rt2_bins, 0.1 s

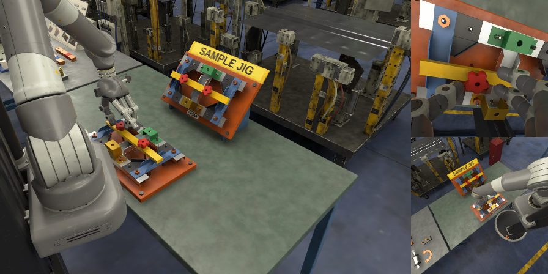R 251 425 127, 3 -20 -98, 51 -84 19, 49, tips 0 -38 176, 30 36 178, 0 35 178, -30 125 157. Base. Camera 105 -615 812, 35 72 -60, 90 -43 1

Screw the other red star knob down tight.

0 129 127 128 128 127 170 173 128 128 128 128 128 128 128 128 128 128 128 128 128 128 128
